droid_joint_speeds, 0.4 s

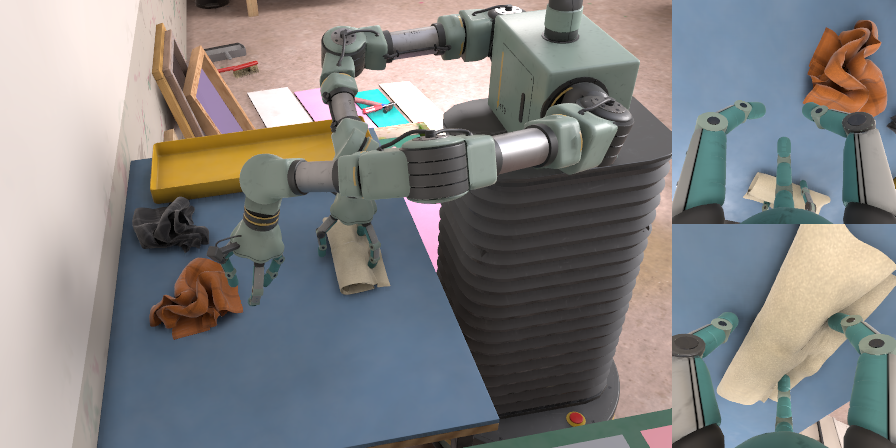R joints 92 3 -108 94 -118 86 66, 454 58 18, 7 0 -100, -100 -3 -7, 109, tips 0 -64 147, 54 31 147, -52 30 147. L joints 105 27 -120 68 -98 74 -10, 670 231 111, 24 0 -97, 87 -45 21, 49, tips 0 32 147, 28 -16 146, -28 -16 146. Torso joints 311. Base. Camera 619 1151 961, -10 -78 -62, -98 16 -5

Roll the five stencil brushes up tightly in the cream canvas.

[0.00, 0.00, 0.01, -0.02, 0.02, 0.00, -0.03, 0.08, 0.000, 0.000, 0.000, 0.012, 0.006, -0.003, -0.013, 0.008, -0.004, 0.00, 0.00, 0.00, 0.01, 0.00, 0.00, 0.01, 0.65, 0.000, 0.000, 0.000, 0.000, 0.000, 0.000, 0.000, 0.000, 0.000, 0.000, 0.000, 0.000, 0.000]
